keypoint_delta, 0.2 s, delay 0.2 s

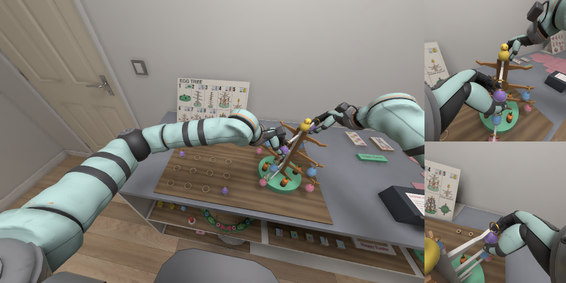R 367 340 407, -45 87 19, 43 3 90, 22, tips 12 21 104, 20 56 105, 5 56 105. L 221 340 302, 64 71 -30, -39 -4 -92, 22, tips 13 -21 104, 21 -56 106, 5 -56 105. Base. Head 10 41. Camera 583, -1 70 71, 100 1 0

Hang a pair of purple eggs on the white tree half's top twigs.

R498500500506500514493499487t500504499i500497499m500498500 L498501501506500514495499487t501495499i499503499m500501499
